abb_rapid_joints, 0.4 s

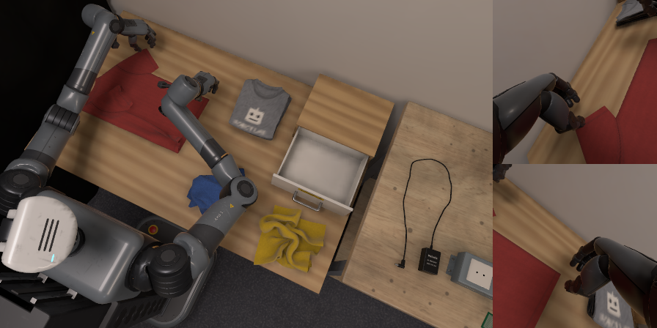R joints 58 24 -55 90 29 -85 66, 647 21 97, -2 0 -100, 100 -1 -2, 30, tips 17 23 124, 26 70 125, 6 70 124, -15 70 121. L joints 49 31 -6 62 49 -79 -26, 731 312 94, -2 1 -100, -84 54 2, 30, tips 17 -23 124, 26 -70 125, 6 -70 125, -15 -70 121. Torso joints 553. Base. Camera 155 -386 1196, 27 13 -95, 43 -90 0
T_ROB_R: MoveAbsJ [58.0,23.9,-55.1,89.6,28.6,-85.0,66.0], vmax, fine, tool0;
T_ROB_R: g_MoveTo 30.0;
T_ROB_R: Set_thumb [16.7,23.5,123.5];
T_ROB_R: Set_index [25.6,70.1,124.9];
T_ROB_R: Set_middle [5.6,69.9,124.3];
T_ROB_R: Set_ring [-14.6,69.9,121.0];
T_ROB_L: MoveAbsJ [49.3,31.3,-5.5,62.4,48.9,-78.9,-26.2], vmax, fine, tool0;
T_ROB_L: g_MoveTo 30.3;
T_ROB_L: Set_thumb [16.9,-23.4,123.9];
T_ROB_L: Set_index [25.6,-70.1,124.6];
T_ROB_L: Set_middle [5.6,-70.3,124.7];
T_ROB_L: Set_ring [-14.6,-70.0,121.3];
Set_torso [552.6];
Set_base [0.0,0.0,0.0];

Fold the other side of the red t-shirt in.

T_ROB_R: MoveAbsJ [57.8,18.7,-58.0,80.3,27.7,-79.6,65.9], vmax, fine, tool0;
T_ROB_R: Set_thumb [16.6,23.6,123.5];
T_ROB_R: Set_index [25.7,70.7,124.7];
T_ROB_R: Set_middle [5.6,70.7,124.4];
T_ROB_R: Set_ring [-14.6,70.7,121.4];
T_ROB_L: MoveAbsJ [50.6,31.1,-6.8,52.2,49.7,-73.9,-31.9], vmax, fine, tool0;
T_ROB_L: g_MoveTo 30.4;
T_ROB_L: Set_thumb [16.4,-23.9,124.1];
T_ROB_L: Set_index [25.7,-70.1,124.6];
T_ROB_L: Set_middle [5.6,-70.0,124.9];
T_ROB_L: Set_ring [-14.9,-69.4,121.2];
